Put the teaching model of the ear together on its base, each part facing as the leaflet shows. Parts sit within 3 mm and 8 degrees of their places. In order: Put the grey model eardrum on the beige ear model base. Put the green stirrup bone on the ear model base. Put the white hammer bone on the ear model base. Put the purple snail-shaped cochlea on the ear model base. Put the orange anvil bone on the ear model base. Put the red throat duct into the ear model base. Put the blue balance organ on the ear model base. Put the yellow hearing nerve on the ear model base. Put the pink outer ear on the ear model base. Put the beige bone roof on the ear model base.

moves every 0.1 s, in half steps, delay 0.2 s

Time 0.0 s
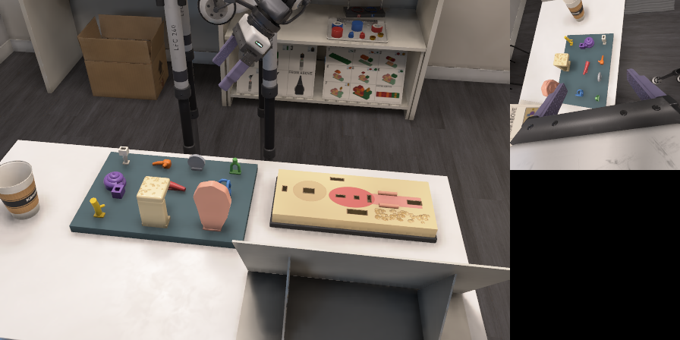C541 R479636487435574485483506598110e557603577

hold
B500501500
B499505498
B498510497
B497516495
B496521494
B495525492
B495529491
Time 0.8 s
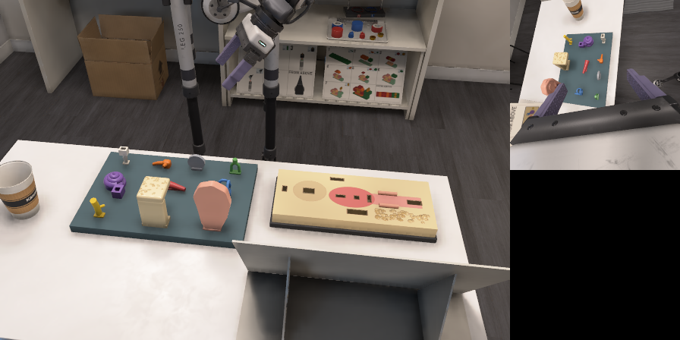C541 R482636488435574485484506599110e562603577

B494533489
B493536488
B493538488
B493540488
B492542487
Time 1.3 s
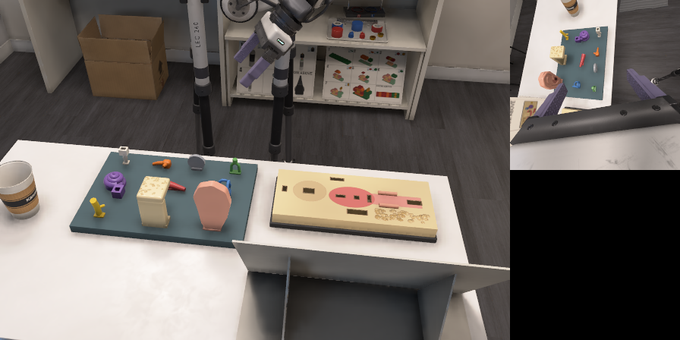C541 R493636492434574488488506599110e577603578

B492543486
B492544486
B492544486
B493542486
B493540487
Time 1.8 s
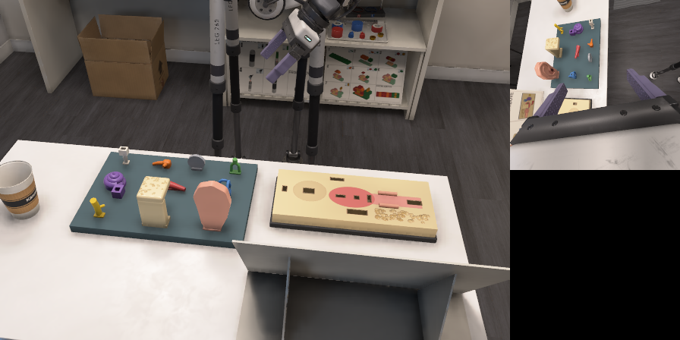C541 R507636496434574491493506600110e596603577

B493538488
B493536489
B494533490
B495529491
B495525492
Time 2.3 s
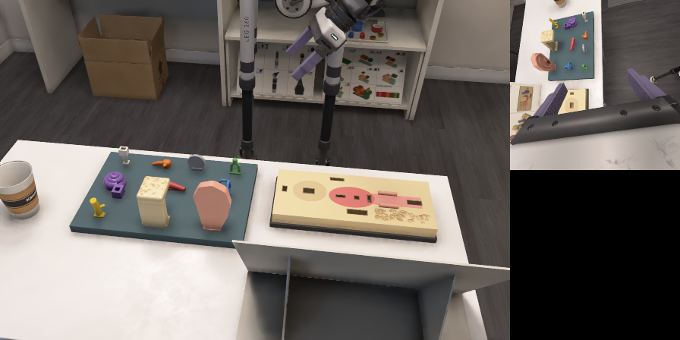C541 R520636498433574494498506600110e610603576

B496520493
B497515495
B498510497
B499505498
hold
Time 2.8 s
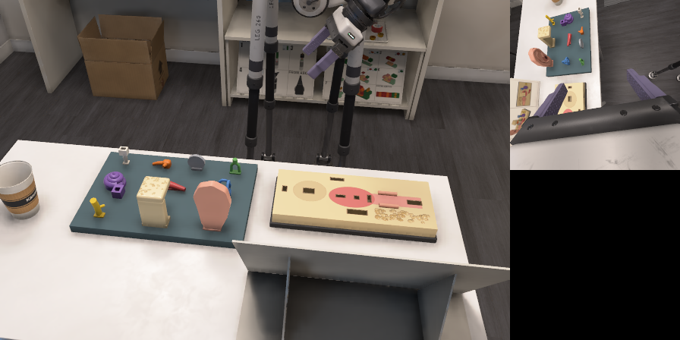C541 R528636500433574496500506600110e620603575

hold
hold
hold
R493500495500496500460e499502494
R484500486500490500460e498504488
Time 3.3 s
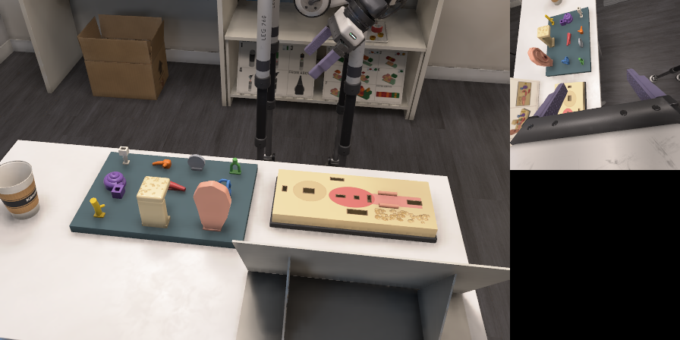C541 R529636500433574496501506600110e621603575

R470500477500482498460e494506477
R459502470501474496500e488506465
R444500465502468498460e481496458
R435500462502464498472e475484457
R433498464502462498500e469474456
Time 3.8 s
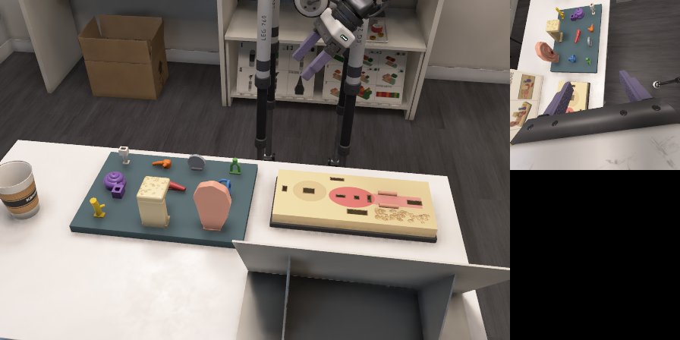C541 R520636494436576485482505598071e619604568

R432500468502460498500e462470455
R431500475502460498500e456466454
R429500477502460498500e450462453
R430498481502460498500e441462451
R430500483502460498500e437468447
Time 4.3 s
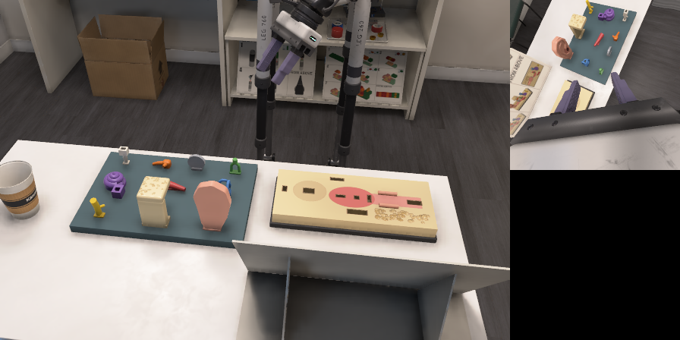C541 R503636486446578467452503587058e611598558

R431504485504460497500e432476442
R429508487504460499500e425486437
R429516489502460500500e422498434
R431526489502460500500e418512430
R431540489504460499500e413534423
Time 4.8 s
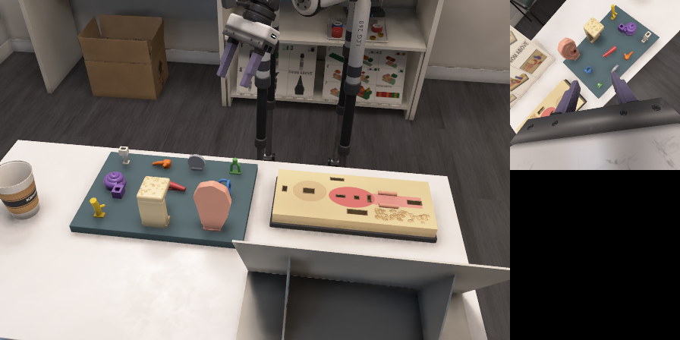C541 R482638482465580452421502561058e589591539

R434556491504462499500e410560417
R440576492504464499500e415578423
R448592492502466502500e420566442
R463604494502470502500e433552460
R475604498502474500500
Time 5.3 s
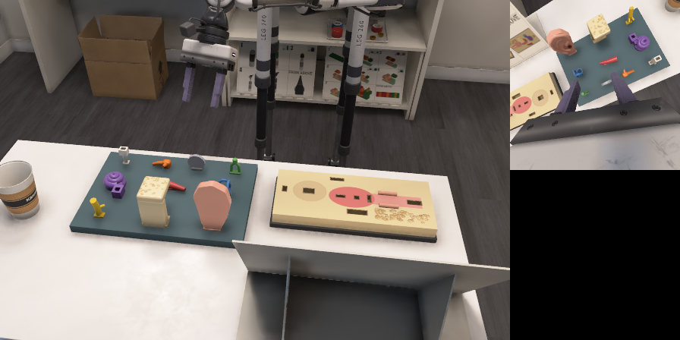C541 R465656480483582446405501531058e565606520

R488594500502480500500
R494578499500486500500
R500554500500492502500
R500534502
R500518500500498500500
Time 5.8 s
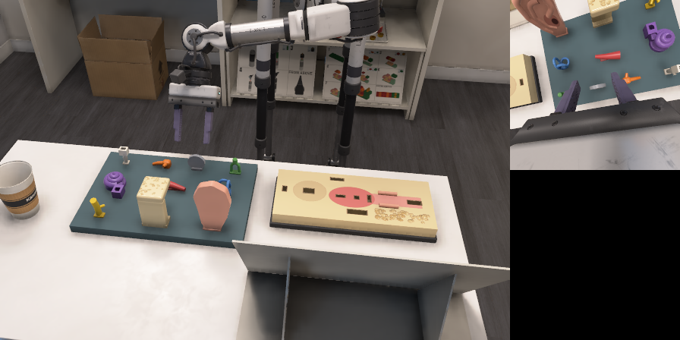C541 R462677479492583445401501515058e556614515

R500508500
hold
hold
R500500500
hold
R500502500
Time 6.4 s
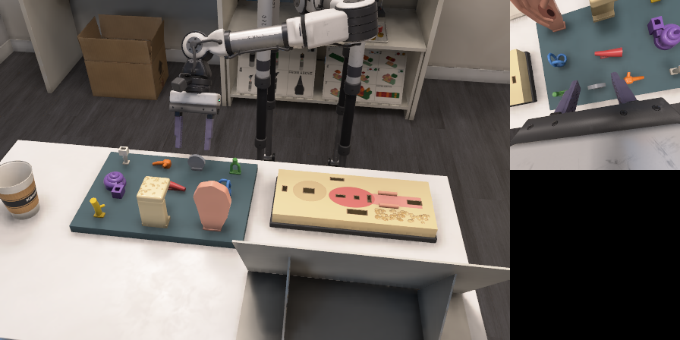C541 R462681479493583445401500514058e555617514

R502510502502500500500
R505520503
R507536503502500502500
R504548501502500502500
R502548500
R500538500
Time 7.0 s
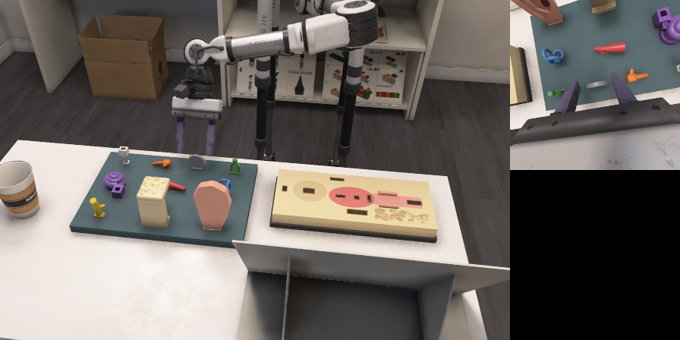C541 R463687480492584446401499514058e556619514

R500526502
R500516500
R500508500
hold
R500500500500500500460
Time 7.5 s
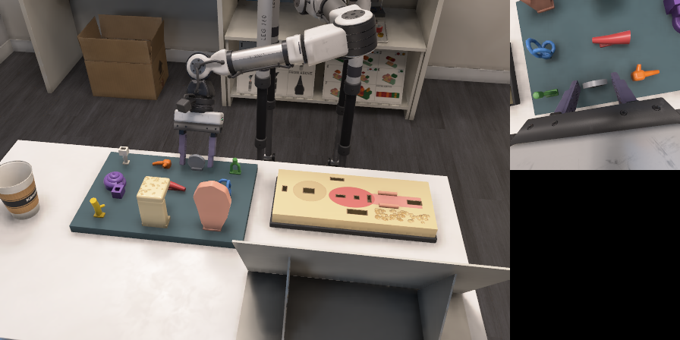C541 R463694480492584446401499514058e556625513

R500500500500500500460
R500500500500500500460
hold
R500500500500500500460
R500500500500500500490
R500500500500500500490
R500500500500500500490
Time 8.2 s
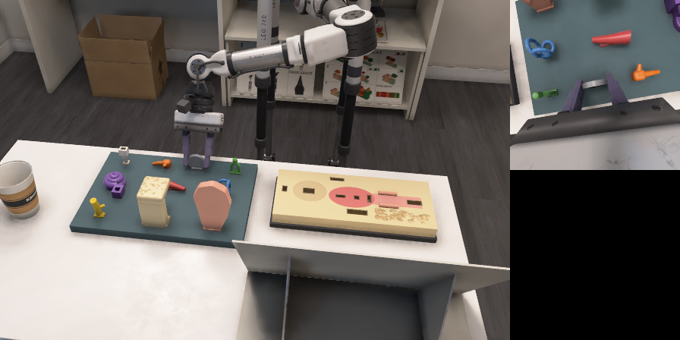C541 R463694480492584446401499514041e556625513

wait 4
R500488500
R500474500500502500500
R506452499500506500500
R515434493500510500500
R540430485500520500500
R564438480500532500500
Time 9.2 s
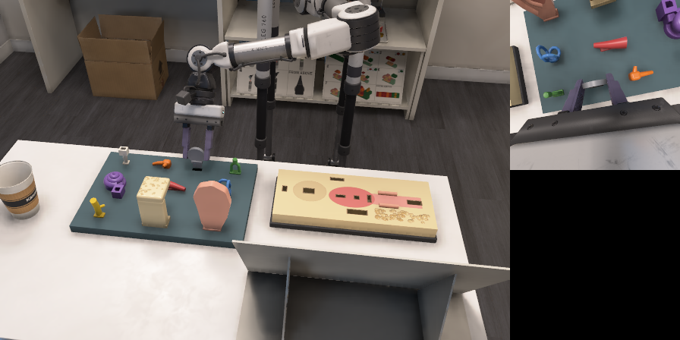C541 R464685479490584447402499518041e559620514

R579456475500536500500
R583472472500538500500
R585484472500538500500
R585492474500538500500
R585496474500538500500
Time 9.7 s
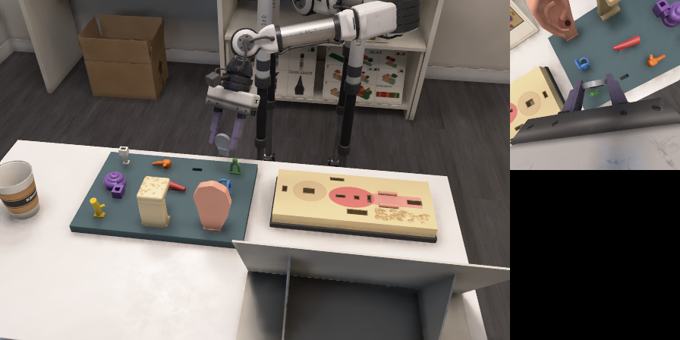C541 R484674472473584452412499548041e586616526

R585500474502540500500
R585500474502540498500
R585500474500538498500
R585502474500538500500
R585502476500540500500
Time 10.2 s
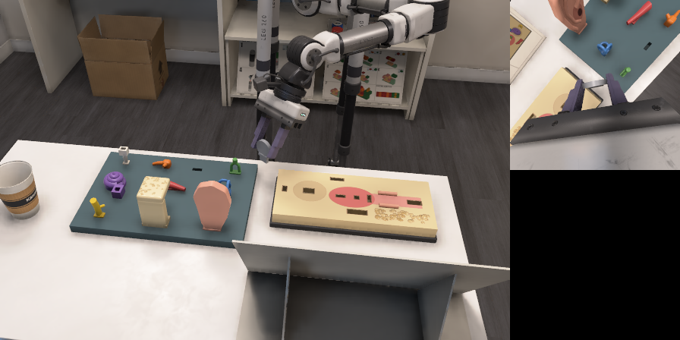C541 R505673466460584464432499574041e602622536

R585500476500540500500
R585500476500538500500
R585502476500538500500
R587502476500540498500
R587504476500540498500
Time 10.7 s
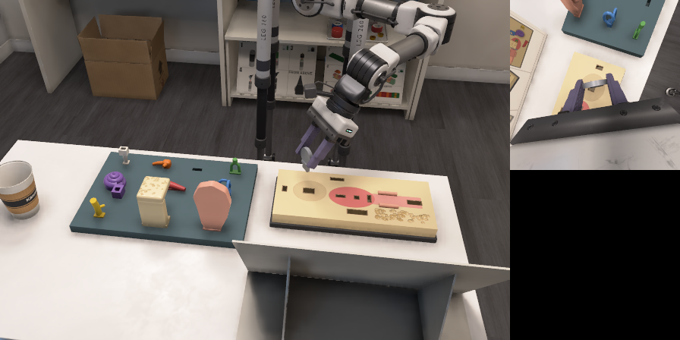C541 R528673459449583480462499593041e611633543

R585506476500538500500
R588508478500538500500
R584512478500538498500
R572520480500532498500
R554526485500524500500
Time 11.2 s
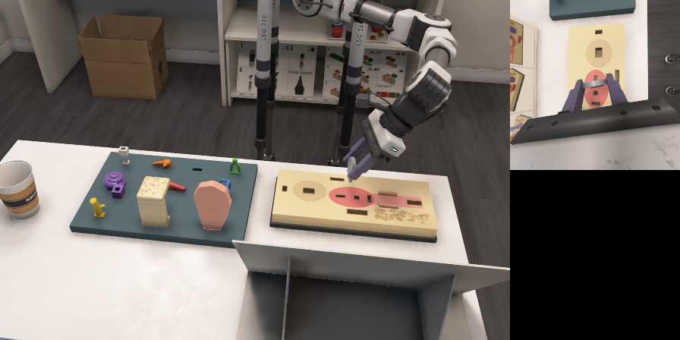C541 R553675452444583501501499600041e606638539

R533526493500514498500
R513524496500506498500
R502516498
R500510500
hold
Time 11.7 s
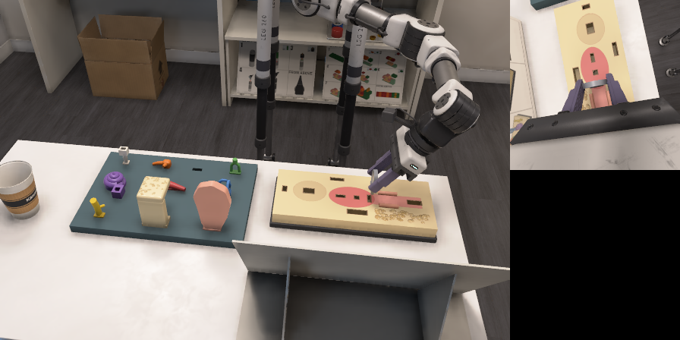C541 R561681450445583508513499599041e602640535

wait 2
R500502500
R498506500
R498510500
R498512498
R498512498500502500500
